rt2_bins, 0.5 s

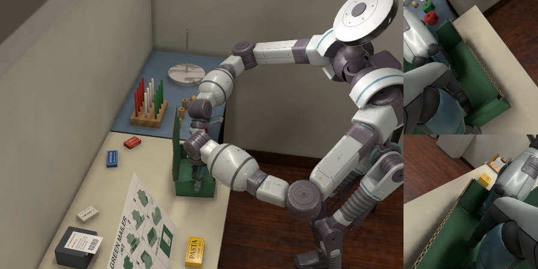R 702 -43 828, 12 10 -99, 19 97 12, 17, tips 22 31 154, 23 82 155, 9 55 93. L 727 97 849, 15 29 -95, 19 93 31, 11, tips 22 -36 153, 23 -81 154, 9 -54 87. Base. Camera 1010 1578 2243, -16 -79 -60, -99 17 3

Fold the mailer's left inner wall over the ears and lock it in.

0 127 128 123 129 129 128 223 128 130 127 128 128 128 128 128 128 129 130 127 120 130 128 255 128 122 126 129 135 126 128 127 125 128 128 128
